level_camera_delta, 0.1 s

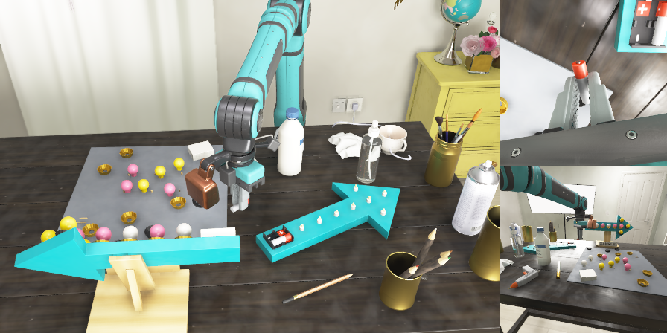R -26 737 846, 0 100 0, 69 0 -73, 12. Camera 834, 0 60 80, 100 0 0

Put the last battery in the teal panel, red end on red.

R563512472500518500496
